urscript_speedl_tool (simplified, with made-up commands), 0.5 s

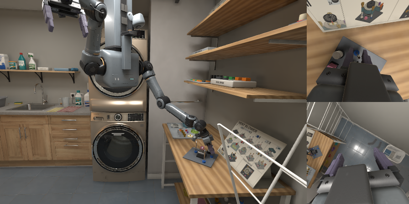R -285 -130 562, 30 90 -31, -72 0 -69, 94. L 448 562 1068, 46 88 -13, -27 0 -96, 28. Base. Camera 1515, 1 19 98, 100 -3 0

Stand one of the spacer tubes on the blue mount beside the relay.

right: speedl(in_tool([0.000, 0.000, 0.000, 0.00, 0.00, 0.00]), a=5)
right: rq_move(0)
left: speedl(in_tool([-0.012, -0.097, -0.151, 0.01, -0.24, -0.28]), a=5)
left: rq_move(178)
set_base([0.000, 0.000, 0.000])
